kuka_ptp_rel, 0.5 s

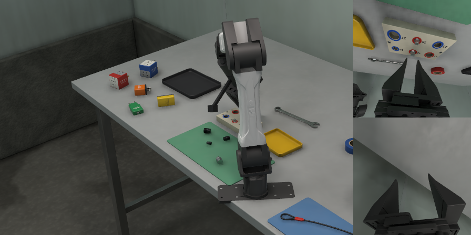R joints 0 29 71 84 89 3, 398 -296 114, -7 2 -100, 5 100 2, 75. L joints -8 11 108 45 64 -57, 420 310 54, 30 -40 -87, 80 60 0, 24. Camera -1198 371 964, 86 8 -50, 4 -100 -9

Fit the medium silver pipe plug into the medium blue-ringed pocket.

L: PTP_REL {A1 -0.08, A2 0.08, A3 0.82, A4 -0.91, A5 -0.28, A6 -0.58}
